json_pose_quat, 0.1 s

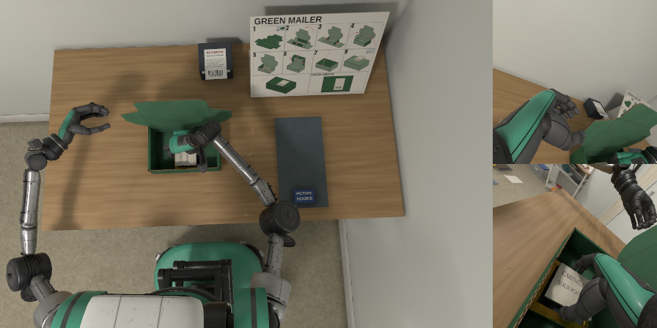R 571 9 831, -1 0 -100, 1 100 0, 74, tips 15 1 124, 24 90 125, 6 90 125, -10 41 58, -22 41 52. L 651 226 984, 15 -94 -31, -99 -15 -3, 32, tips 15 -23 125, 21 -70 125, 4 -70 126, -13 -71 122, -28 -72 109. Base. Camera 324 -196 1928, 18 -1 -98, -3 -100 0
{"right": {"position": [0.571, 0.009, 0.831], "rotation": [0.003, -0.006, -1.000, 0.000], "gripper": 0.074, "thumb": [0.015, 0.001, 0.124], "index": [0.024, 0.090, 0.125], "middle": [0.006, 0.090, 0.125], "ring": [-0.010, 0.041, 0.058], "little": [-0.022, 0.041, 0.052]}, "left": {"position": [0.651, 0.226, 0.984], "rotation": [0.374, 0.606, -0.535, 0.455], "gripper": 0.032, "thumb": [0.015, -0.023, 0.125], "index": [0.021, -0.070, 0.125], "middle": [0.004, -0.070, 0.126], "ring": [-0.013, -0.071, 0.122], "little": [-0.028, -0.072, 0.109]}, "base": [0.000, 0.000, 0.000]}

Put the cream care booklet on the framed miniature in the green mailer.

{"right": {"position": [0.571, 0.008, 0.832], "rotation": [0.004, -0.006, -1.000, -0.001], "gripper": 0.086, "thumb": [0.015, -0.007, 0.124], "index": [0.024, 0.098, 0.125], "middle": [0.006, 0.098, 0.125], "ring": [-0.010, 0.041, 0.060], "little": [-0.021, 0.040, 0.054]}, "left": {"position": [0.652, 0.226, 0.984], "little": [-0.028, -0.073, 0.109]}}
